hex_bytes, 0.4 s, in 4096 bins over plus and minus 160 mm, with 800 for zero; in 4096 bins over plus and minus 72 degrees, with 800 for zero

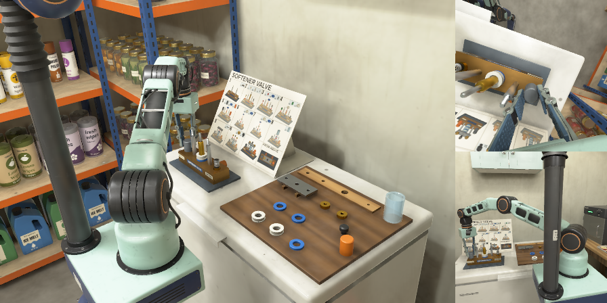R -193 692 1421, 0 100 -1, -94 0 34, 32. Base. Camera 784, -3 46 89, 100 7 0

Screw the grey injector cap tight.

80A806801801803804A84800800800
